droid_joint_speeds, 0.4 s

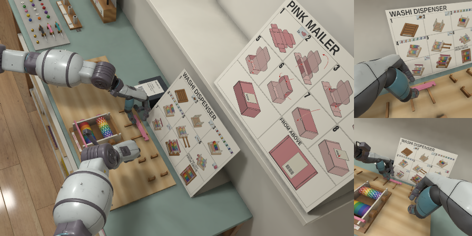R joints 107 57 -100 112 51 -46 76, 733 -168 153, 0 31 -95, 100 1 0, 15, tips 21 40 153, 30 76 154, 6 76 154. L joints 74 25 -53 76 44 -52 49, 902 30 61, 0 -42 -91, -100 -1 0, 13, tips 21 -35 154, 23 -81 155, 9 -54 93. Torso joints 476. Base. Camera 403 -839 1388, 39 48 -79, 88 -45 16

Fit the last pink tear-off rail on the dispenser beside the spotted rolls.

[0.00, 0.00, 0.00, 0.00, 0.00, 0.00, 0.00, 0.87, 0.000, 0.000, 0.000, 0.000, 0.000, 0.000, 0.000, 0.000, 0.000, 0.00, 0.00, 0.00, -0.01, 0.00, 0.01, 0.00, 0.90, 0.000, 0.000, 0.000, 0.000, 0.000, 0.000, 0.000, 0.000, 0.000, 0.000, 0.000, 0.000, 0.000]
